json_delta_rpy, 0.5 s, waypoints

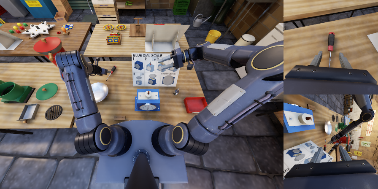R 479 -123 356, 1 89 -45, -2 45 89, 54. L 671 338 84, 60 -23 -77, -36 -93 -1, 56. Base. Head 0 62. Camera 38 0 788, 47 0 -88, 0 -100 0

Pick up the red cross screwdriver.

{"right": {"position": {"x": 0.0, "y": 0.0, "z": -0.2}, "rotation": {"roll": 0.0, "pitch": 0.1, "yaw": 0.0}}, "left": {"position": {"x": 51.6, "y": -18.0, "z": -65.4}, "rotation": {"roll": -0.5, "pitch": -0.2, "yaw": -0.1}}, "base": {"forward": 0.1, "left": 0.1, "turn_left": 0.0}, "head": {"pan": 0.1, "tilt": -0.1}}
